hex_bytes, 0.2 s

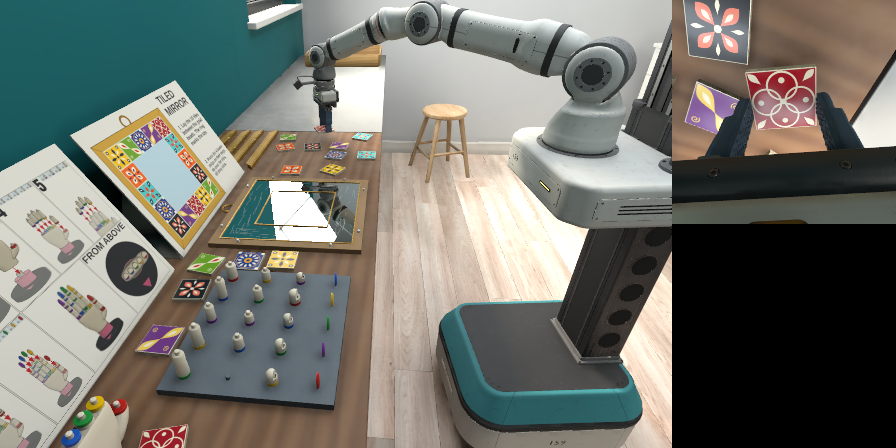R -47 449 1353, 0 100 0, -32 0 95, 55. Base. Camera 502, -1 53 85, 100 3 0

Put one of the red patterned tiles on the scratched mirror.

9A964D7E07F0805636929800800800
